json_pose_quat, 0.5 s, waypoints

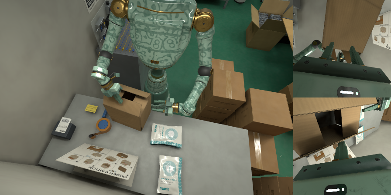R 493 -127 352, 21 48 -85, -4 88 48, 0. L 423 74 253, 6 -98 -20, 100 5 1, 50. Base. Camera 853 147 1148, -46 -14 -87, -26 97 -2
{"right": {"position": [0.493, -0.127, 0.352], "rotation": [0.109, 0.010, 0.962, 0.249], "gripper": 0.000}, "left": {"position": [0.423, 0.074, 0.253], "rotation": [0.462, 0.535, 0.561, -0.432], "gripper": 0.050}, "base": [0.000, 0.000, 0.000]}

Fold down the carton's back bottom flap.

{"right": {"position": [0.475, -0.242, 0.335], "rotation": [0.058, 0.009, 0.943, 0.327]}, "left": {"position": [0.429, 0.068, 0.230], "rotation": [0.459, 0.543, 0.535, -0.456]}}
